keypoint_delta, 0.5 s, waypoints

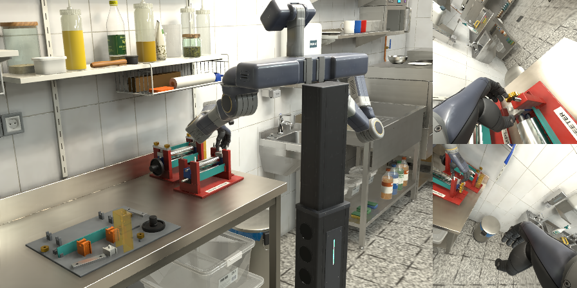R 512 408 2097, 0 100 0, -56 0 83, 39, tips 15 20 125, 21 74 125, 4 75 126, -12 74 122, -28 76 109. L 7 599 2160, -20 98 4, -61 -9 -79, 41, tips 16 -19 125, 21 -74 126, 4 -74 126, -12 -79 122, -27 -81 109. Base. Camera 768, -1 26 97, 100 3 0

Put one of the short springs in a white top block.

R499500499504499497499500505t500500500i500500500m500500500r500500500l500500500 L440462441509501498491499499t500500500i500501500m500499500r500505500l500505500 B500500500
